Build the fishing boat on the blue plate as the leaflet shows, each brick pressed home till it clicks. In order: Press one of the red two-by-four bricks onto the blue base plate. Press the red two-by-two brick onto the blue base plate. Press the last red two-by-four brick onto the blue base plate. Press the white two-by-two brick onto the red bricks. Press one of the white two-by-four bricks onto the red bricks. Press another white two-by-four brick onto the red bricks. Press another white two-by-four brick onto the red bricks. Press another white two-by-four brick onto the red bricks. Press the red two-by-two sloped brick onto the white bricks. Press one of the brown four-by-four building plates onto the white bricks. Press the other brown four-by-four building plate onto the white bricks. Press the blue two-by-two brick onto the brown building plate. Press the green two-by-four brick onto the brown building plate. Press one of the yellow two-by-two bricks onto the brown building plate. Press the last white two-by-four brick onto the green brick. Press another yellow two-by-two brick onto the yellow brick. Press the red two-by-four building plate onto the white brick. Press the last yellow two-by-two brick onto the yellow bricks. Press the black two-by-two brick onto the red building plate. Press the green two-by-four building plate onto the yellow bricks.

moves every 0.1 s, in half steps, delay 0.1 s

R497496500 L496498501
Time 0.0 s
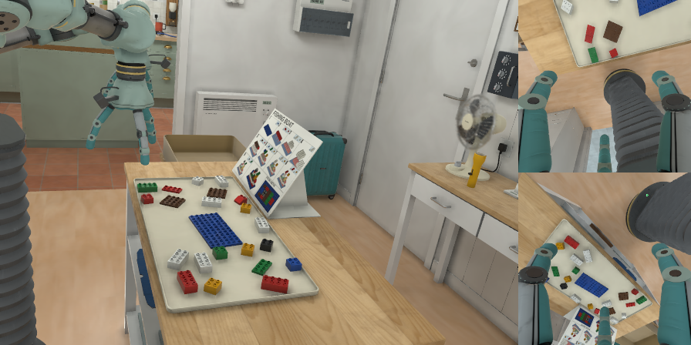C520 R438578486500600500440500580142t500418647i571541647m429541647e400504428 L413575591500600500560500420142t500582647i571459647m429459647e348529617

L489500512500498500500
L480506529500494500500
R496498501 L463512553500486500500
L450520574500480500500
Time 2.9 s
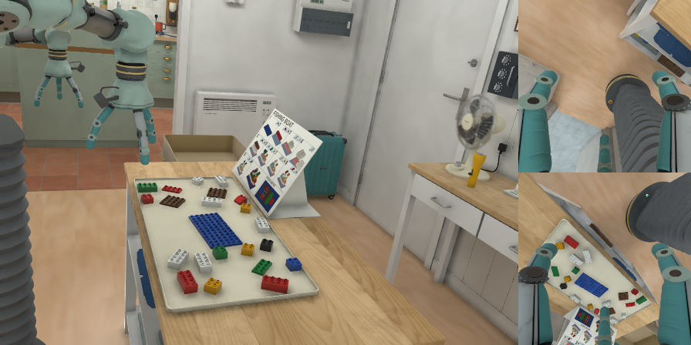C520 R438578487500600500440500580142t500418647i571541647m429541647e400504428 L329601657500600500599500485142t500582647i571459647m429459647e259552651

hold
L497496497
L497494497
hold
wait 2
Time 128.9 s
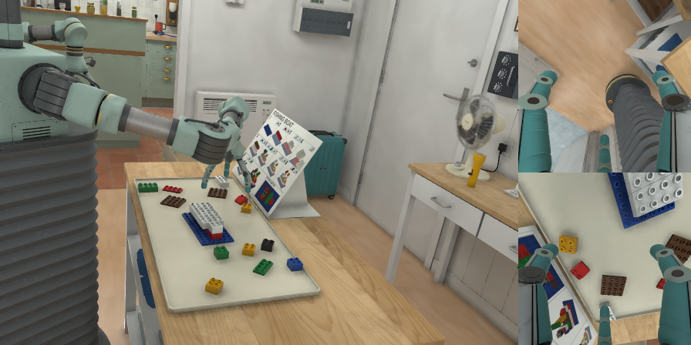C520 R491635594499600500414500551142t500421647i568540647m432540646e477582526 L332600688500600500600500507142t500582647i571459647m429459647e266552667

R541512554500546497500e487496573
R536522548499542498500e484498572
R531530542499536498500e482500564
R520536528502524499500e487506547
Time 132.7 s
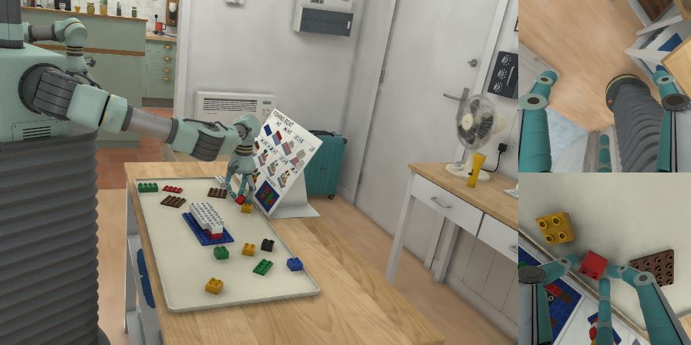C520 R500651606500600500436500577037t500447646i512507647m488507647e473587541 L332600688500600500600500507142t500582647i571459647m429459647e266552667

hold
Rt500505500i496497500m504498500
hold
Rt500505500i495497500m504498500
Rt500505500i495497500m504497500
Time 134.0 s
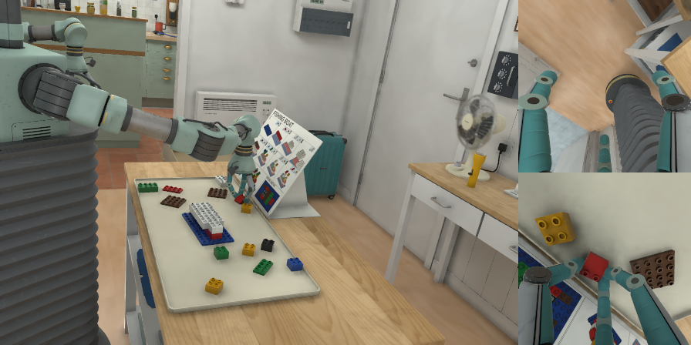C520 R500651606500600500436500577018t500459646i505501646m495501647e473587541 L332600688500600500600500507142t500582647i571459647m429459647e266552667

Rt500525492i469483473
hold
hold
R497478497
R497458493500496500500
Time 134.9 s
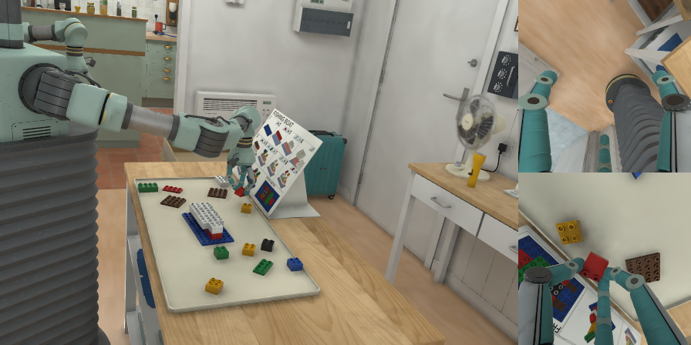C520 R499642602501600500431500572018t500460646i505501647m495501646e475582536 L332600688500600500600500507142t500582647i571459647m429459647e266552667

R478466412501456502500
R478476410501456502500
R478482412500454500500
R478486412500454500500
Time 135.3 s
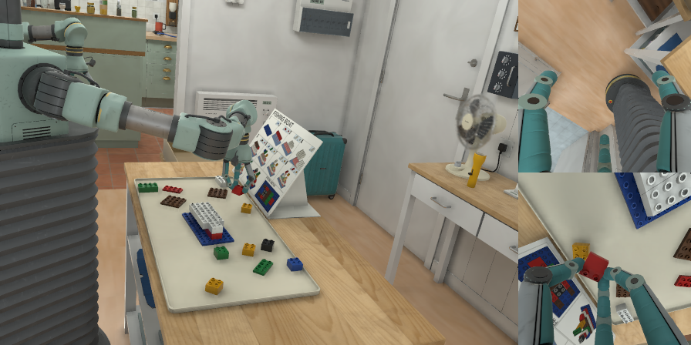C520 R496636588501600501415500553018t500460646i505501647m495501646e479578521 L332600688500600500600500507142t500582647i571459647m429459647e266552667

R478488412500454500500
R476490411500456500500
R478492412500456500500
R478492412500454500500
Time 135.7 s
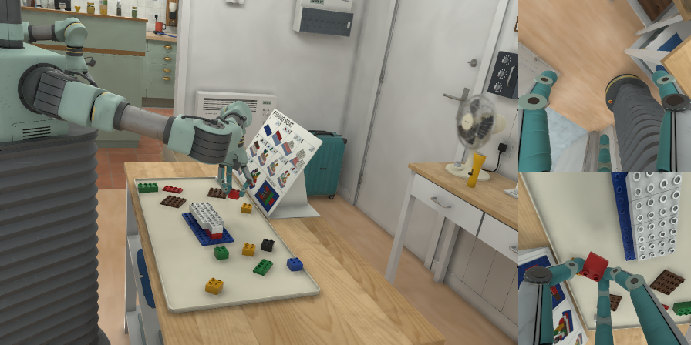C520 R492635572501600501403501526018t500460646i505501647m495501646e478575502 L332600688500600500600500507142t500582647i571459647m429459647e266552667

R478494412500454500500
R478494412502454499500
R478496412500454500500
R478496412500454500500
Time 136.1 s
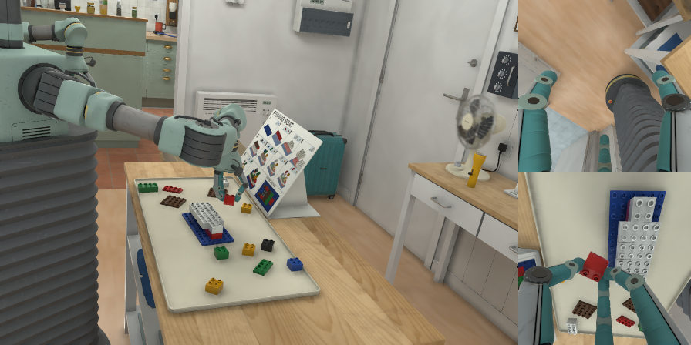C520 R488634560501600502400501503018t500460646i505501647m495501646e476573491 L332600688500600500600500507142t500582647i571459647m429459647e266552667

R478498412500454500500
R478500412502456499500
R480500418500460497500
R482502427499464498500
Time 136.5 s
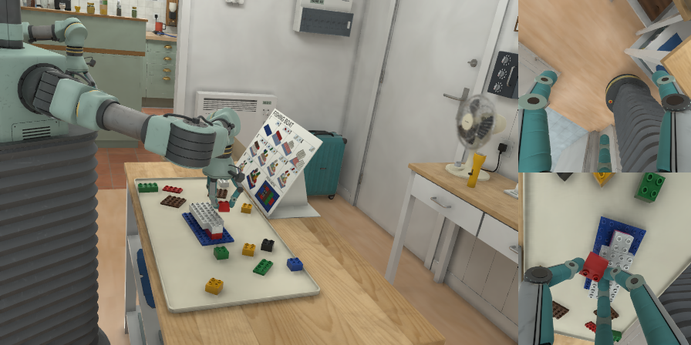C520 R485634545501600503403502476018t500460646i505501647m495501646e472569476 L332600688500600500600500507142t500582647i571459647m429459647e266552667

R485504440499470498500
R486506452500476500500
R489508468500482500500
R492510478500488500500
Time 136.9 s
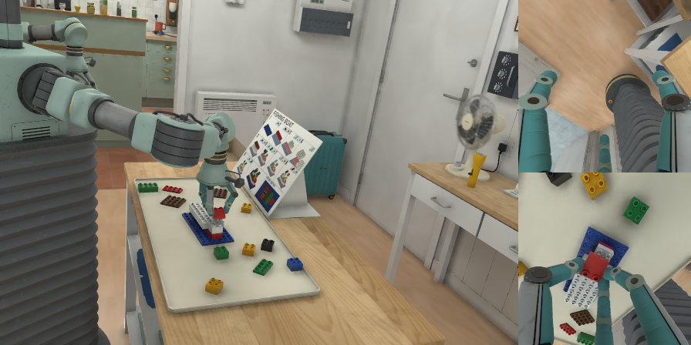C520 R482635535502600503408502460018t500460646i505501647m495501646e467565466 L332600688500600500600500507142t500582647i571459647m429459647e266552667

R497512490
R498512494
R499508498
hold
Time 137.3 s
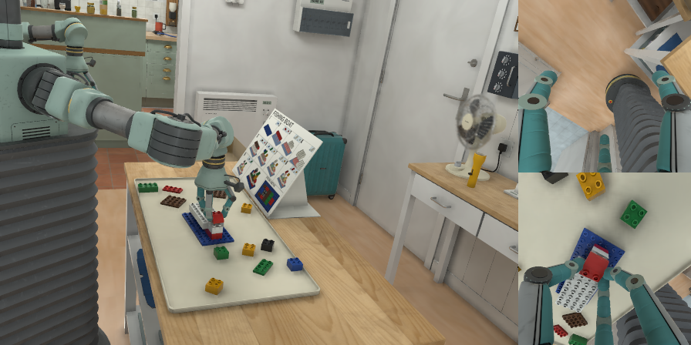C520 R482638533501600503410502456018t500460646i505501647m495501646e465565464 L332600688500600500600500507142t500582647i571459647m429459647e266552667

hold
hold
R497502500500502500500
R497508500
R497512500
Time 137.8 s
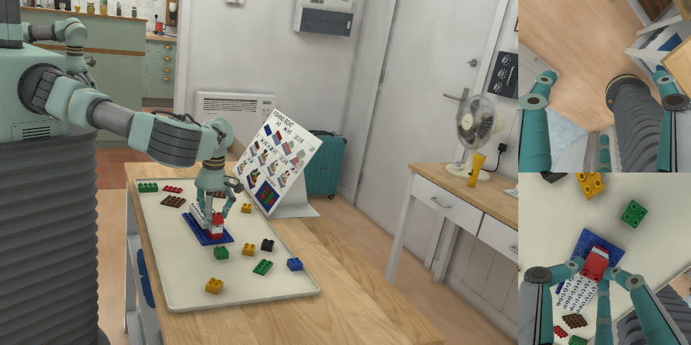C520 R482638533501600503410502457018t500460646i505501647m495501646e465565465 L332600688500600500600500507142t500582647i571459647m429459647e266552667

R499510498
R500506500
hold
hold
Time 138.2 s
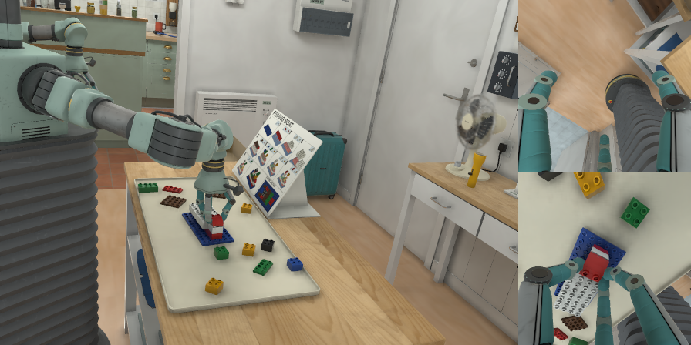C520 R482640534501600503410502457018t500460646i505501646m495501646e466566465 L332600688500600500600500507142t500582647i571459647m429459647e266552667

hold
hold
R499508496
R499514496498500501500
R499520493500500503500
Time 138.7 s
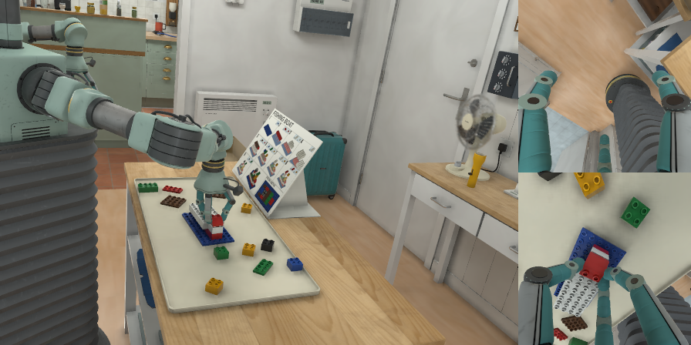C520 R482640534502600503410503457018t500460646i505501647m495501646e466566465 L332600688500600500600500507142t500582647i571459647m429459647e266552667

R498524491498500504500
hold
hold
hold
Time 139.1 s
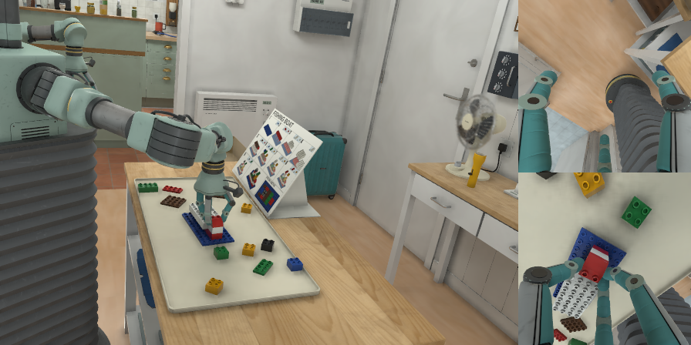C520 R482641534501600503410503457018t500459646i504501646m495501646e466566465 L332600688500600500600500507142t500582647i571459647m429459647e266552667

hold
R499508496498502501500t500513497i483491489m517492489
R500500497500502500500t500499500i500499500m501500500
R502498499t500499500i501501500m499501500
R502498499500500500500t500498500i502501500m498501500
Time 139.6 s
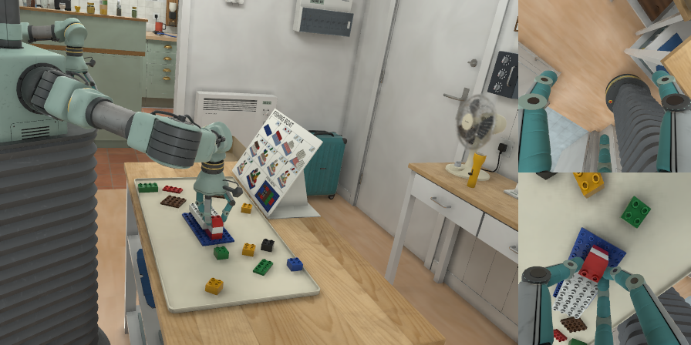C520 R481641534502600503410503457021t500457646i506501647m494501647e466566465 L332600688500600500600500507142t500582647i571459647m429459647e266552667

R502496499t500497500i503501499m497501499
R499492498t500492500i509505499m491505499
R491478508500504500500t500484501i524515500m476515500
R482466520500508500500t500482501i533520500m471518501
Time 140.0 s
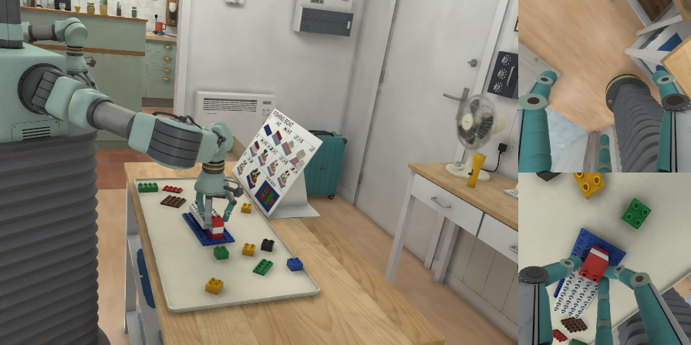C520 R482641533502600503410503457033t500452646i511505646m488505646e466566465 L333600688500600500600500507142t500582647i571459647m429459647e266552667

R464464545498516501500t500489500i526516500m475516500
R447470569498524501500t500498500
R431478592498534501500t500504500
R421486606498540501500t500506500
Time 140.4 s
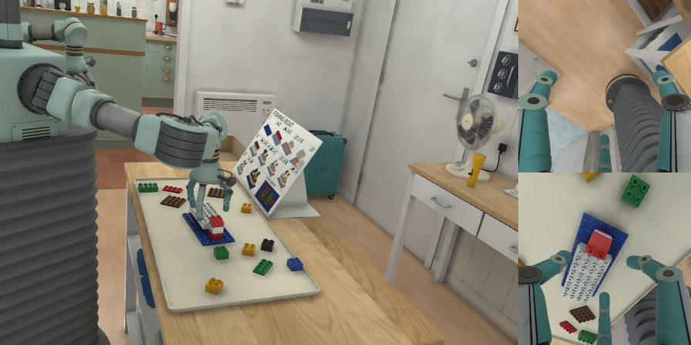C520 R476636541501600502406502466085t500439647i540522647m461522647e468567469 L332600688500600500600500507142t500582647i571459647m429459647e266552667

R416490612498542501500t500506500
R414496613500542503500t500506500e539542636
R414500613501542502500t500506500
R413504615501542502500t500507500
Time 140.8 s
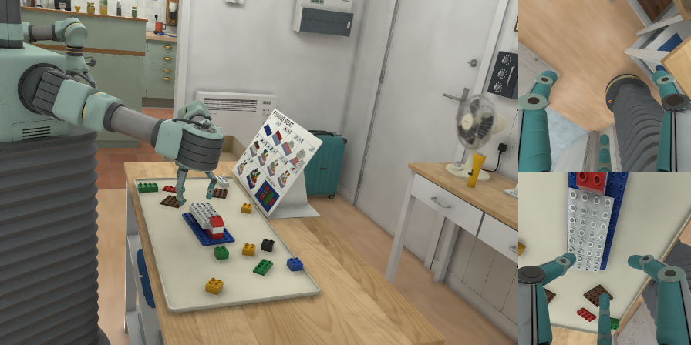C520 R463634560501600501401501489082t500446647i541523646m459523646e475574488 L332600688500600500600500507142t500582647i571459647m429459647e266552667

R413508615498542501500t500506500
R415516611498542501500
R426526596498536501500
R439538578500530500500
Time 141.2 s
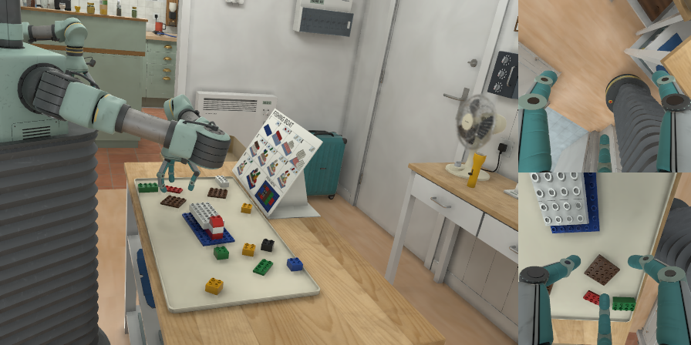C520 R449636580501600500401501514078t500453647i541523646m459523646e478581513 L332600688500600500600500507142t500582647i571459647m429459647e266552667

R462542549500520500500
R481540524
R494528505
hold
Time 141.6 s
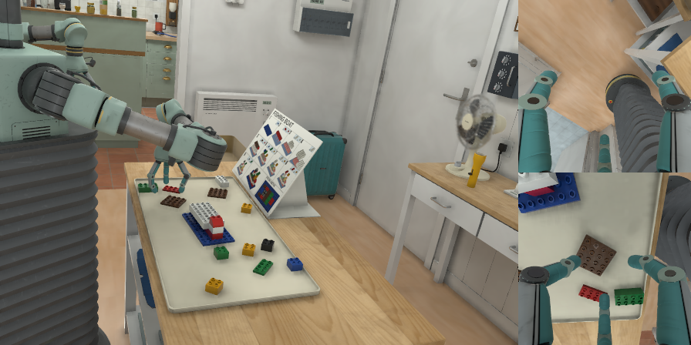C520 R442643588501600499403501525078t500453647i541523646m459523646e475589527 L332600688500600500600500507142t500582647i571459647m429459647e266552667

hold
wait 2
Rt500489500i490495501m510495501
Ri491495501m509495501
Ri491495501m509495501
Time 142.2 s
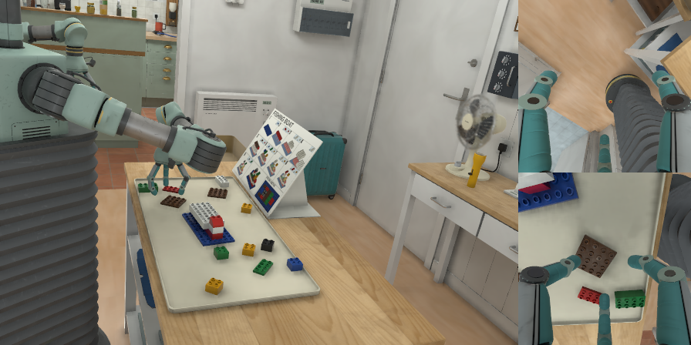C520 R442644588500600500403501525077t500451647i539522647m461523647e475590526 L332600688500600500600500507142t500582647i571459647m429459647e266552667

Ri490495500m509494500
Ri490494500m510494500
Ri490494499m510494499
Ri493496499m507496499
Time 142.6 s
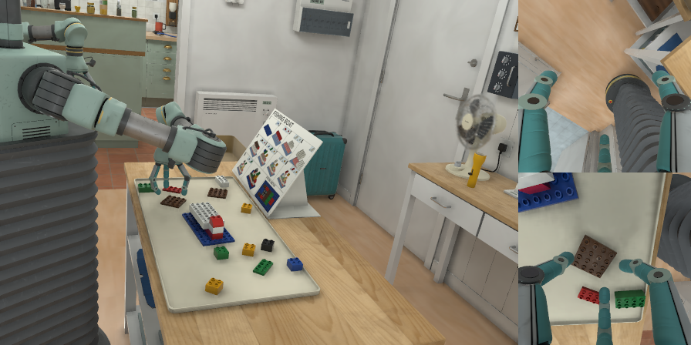C520 R442644588500600500403500525064t500442647i527516648m473515647e475590526 L332600688500600500600500507142t500582647i571459647m429459647e266552667

hold
Rm502499500
hold
hold
R502516499
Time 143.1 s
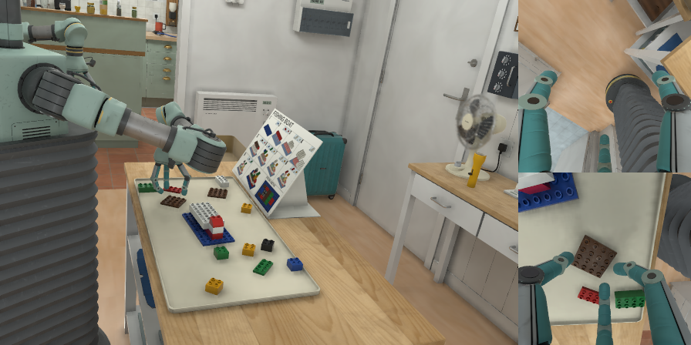C520 R442644588500600500403500525054t500442647i520512647m480511647e475590526 L332600688500600500600500507142t500582647i571459647m429459647e266552667

R504532499
R504540499
R503532497
R500520497
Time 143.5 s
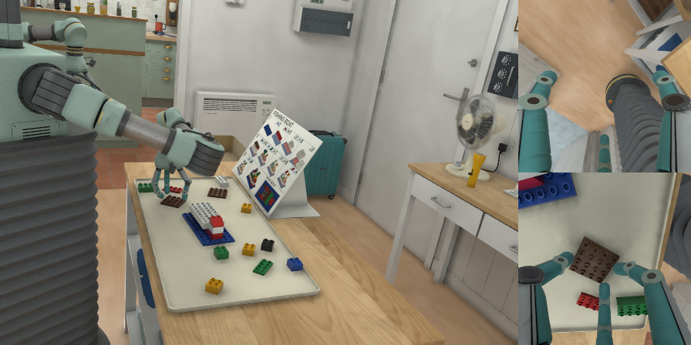C520 R443649588500600500403500525054t500442647i520512647m480511647e474592526 L332600688500600500600500507142t500582647i571459647m429459647e266552667

hold
R500502497501500502500
R500500497
hold
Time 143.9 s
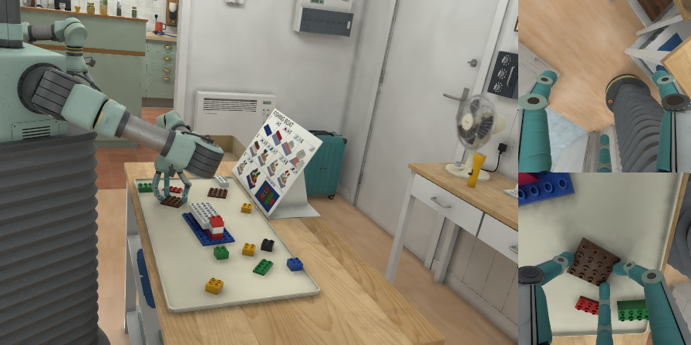C520 R443651588500600500403500524053t500442647i520512646m480511647e474594525 L332600688500600500600500507142t500582647i571459647m429459647e266552667

R500500497500500500500i499499500
Rt500507500i496498500m504498500
hold
Ri496498500m504497500
Rt500505500i496498500m504497500
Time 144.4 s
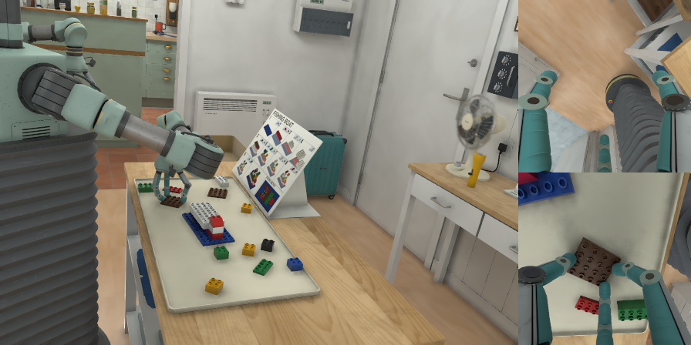C520 R443651589500600500403500524047t500447647i518510646m483511647e474594525 L332600688500600500600500507142t500582647i571459647m429459647e266552667

Rt500505500i496498500m504497500
Rt500505500i496497500m504497500
Rt500505500i501500500m500499500
Rt500505500
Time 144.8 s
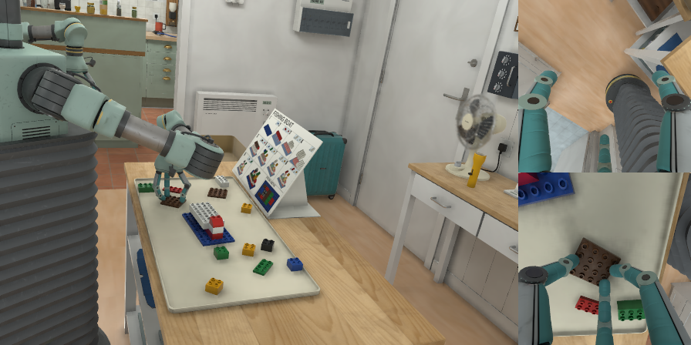C520 R443651588500600500403500524039t500451647i515509647m486508647e474594525 L332600688500600500600500507142t500582647i571459647m429459647e266552667

Rt500505500
Rt500505500
hold
Rt500505500m500499500
hold
Rt500505500
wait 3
Rt500504499i495497498m505496498
Rt500507499i492495496m508495496
hold
hold
Rt500507499i493496497m507495496
Rt500508499m508495496
Rt500509499i491495496m509494495
Rt500510498i490494495m510493494
Rt500511498i489494494m512493494
Rt500512498i488493494m513492493
Rt500513498i487492493m514492492
Rt500514497i486492492m515491491
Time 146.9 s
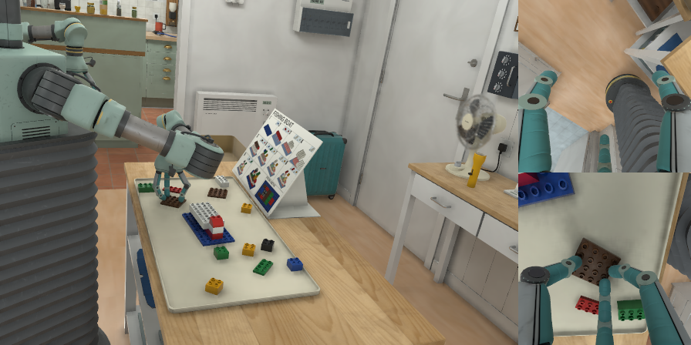C520 R443651588500600500403500525034t500454647i513508646m488507646e474593525 L332600688500600500600500507142t500582647i571459647m429459647e266552667

Rt500515497i485491491m516490490
R500498497
R500482497t500517497i483490490m518489489
R502462496500498500500i482490489m519489488
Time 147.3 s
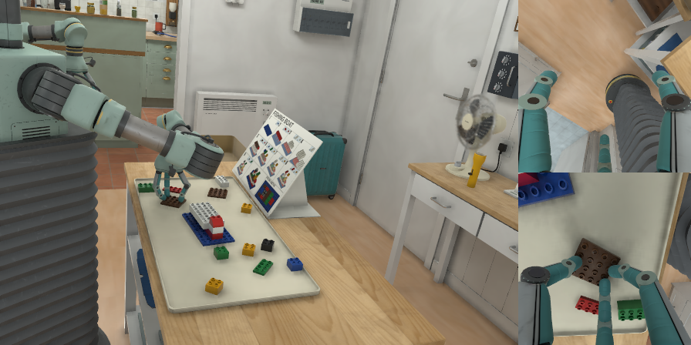C520 R443651588500600500403500525034t500455646i513507646m488507646e474593525 L332600688500600500600500507142t500582647i571459647m429459647e266552667

R506434488500494500500t500518496i481489488m519488487
R515416477500490500500t500519496i480489487m520488486
R532414454500480500500
R548422432500470500500
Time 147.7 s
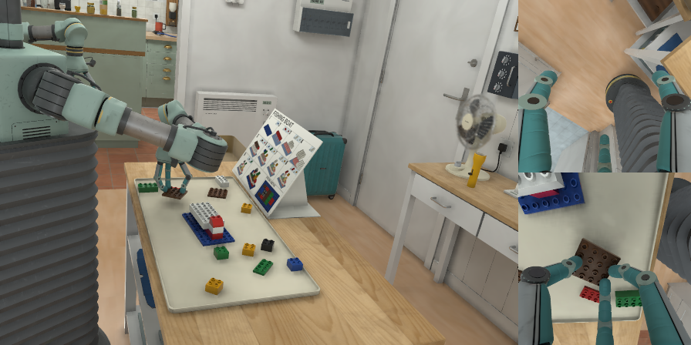C520 R444641587500600500402500521034t500455646i513508646m488508646e476588524 L332600688500600500600500507142t500582647i571459647m429459647e266552667

R563440413500462500500
R569456405500458500500
R573470402500458500500
R573480402500456500500
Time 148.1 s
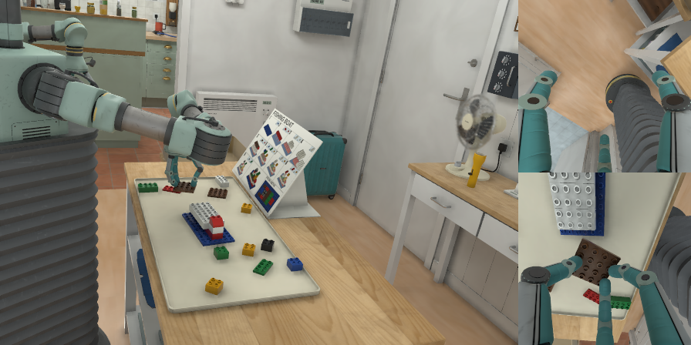C520 R454631573500600500400500500034t500455646i513508646m488508646e479578509 L332600688500600500600500507142t500582647i571459647m429459647e266552667

R573486402499456498500
R571490404499456498500
R566496410499460498500
R561498420500464500500
